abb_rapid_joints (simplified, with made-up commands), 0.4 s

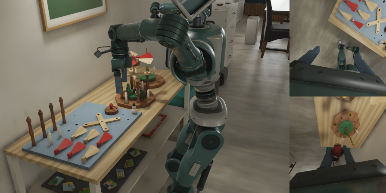R joints 49 117 -48 106 -93 88 -95, 263 -628 1138, 0 -36 -93, 100 3 -1, 33. L joints -17 127 33 127 -55 77 -131, 329 256 1158, 0 0 -100, 0 -100 0, 110. Torso joints 464. Base. Camera 95 1325 1613, 12 -90 -42, -99 -12 -3
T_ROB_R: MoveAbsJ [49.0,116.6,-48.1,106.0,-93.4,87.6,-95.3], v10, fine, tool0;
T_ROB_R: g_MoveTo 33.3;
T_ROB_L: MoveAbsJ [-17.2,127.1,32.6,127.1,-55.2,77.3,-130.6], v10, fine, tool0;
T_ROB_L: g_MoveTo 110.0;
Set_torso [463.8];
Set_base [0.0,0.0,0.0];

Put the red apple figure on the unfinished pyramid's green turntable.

T_ROB_R: MoveAbsJ [49.2,114.7,-56.2,102.5,-95.5,76.0,-107.9], v150, fine, tool0;
T_ROB_R: g_MoveTo 0.5;
